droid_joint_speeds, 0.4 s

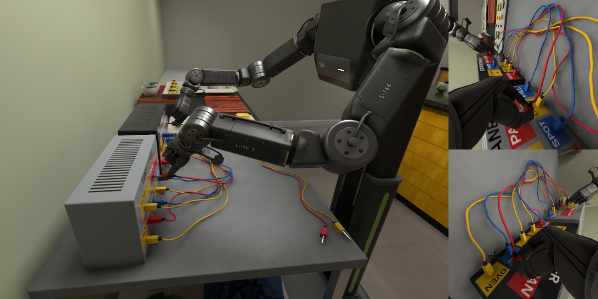R joints 39 35 -34 72 67 -63 -102, 625 -266 111, 58 -18 -80, -10 95 -29, 3, tips 15 28 104, 16 50 106, 6 38 53, -9 36 47, -18 35 43. L joints 35 26 -33 79 58 -59 -87, 619 153 110, 58 10 -81, 3 99 15, 2, tips 15 -29 104, 14 -51 105, 5 -37 53, -9 -36 47, -18 -35 42. Torso joints 878. Base. Camera 542 731 460, -11 -89 -44, -99 11 2

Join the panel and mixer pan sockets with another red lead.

[0.01, -0.01, 0.00, -0.03, 0.00, 0.00, -0.01, 1.00, 0.000, 0.000, 0.000, 0.000, 0.000, 0.000, 0.000, 0.000, 0.000, 0.000, 0.000, 0.000, 0.000, 0.000, 0.000, 0.01, -0.01, 0.00, -0.02, 0.00, 0.00, -0.01, 1.00, -0.004, -0.002, -0.001, 0.000, 0.000, 0.000, 0.000, 0.000, 0.000, 0.000, 0.000, 0.000, 0.000, 0.000, 0.000, 0.000, 0.000, 0.000, 0.000]
